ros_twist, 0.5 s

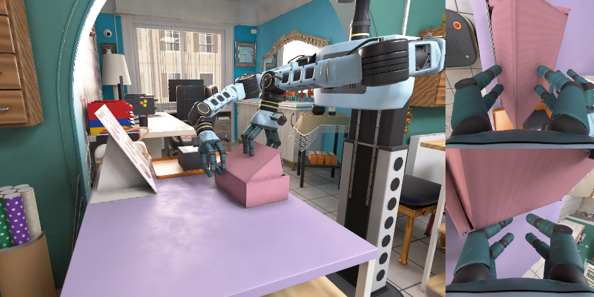R 599 -37 876, 1 67 -74, -1 74 67, 20, tips 18 -18 131, 19 18 131, -19 18 131, -19 -18 131. L 466 1 927, 24 0 -97, 97 1 24, 55, tips 19 35 131, 19 -36 131, -19 -37 132, -19 35 130. Base. Camera 908 674 1130, -41 -88 -23, -90 43 -1

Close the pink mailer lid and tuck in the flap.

right_twist: {linear: {x: 0.000, y: 0.000, z: 0.000}, angular: {x: 0.00, y: 0.00, z: 0.00}}
right_gripper: {position: 0.020}
right_thumb: {thumb_x: 0.000, thumb_y: 0.000, thumb_z: 0.000}
right_index: {index_x: 0.000, index_y: 0.000, index_z: 0.000}
right_middle: {middle_x: 0.000, middle_y: 0.000, middle_z: 0.000}
right_ring: {ring_x: 0.000, ring_y: 0.000, ring_z: 0.000}
left_twist: {linear: {x: -0.008, y: -0.001, z: -0.027}, angular: {x: -0.01, y: -0.11, z: 0.00}}
left_gripper: {position: 0.039}
left_thumb: {thumb_x: 0.000, thumb_y: -0.011, thumb_z: 0.000}
left_index: {index_x: 0.000, index_y: 0.014, index_z: -0.002}
left_middle: {middle_x: 0.000, middle_y: 0.013, middle_z: -0.003}
left_ring: {ring_x: 0.000, ring_y: -0.015, ring_z: 0.000}
cmd_vel: {linear: {x: 0.000, y: 0.000}, angular: {z: 0.000}}
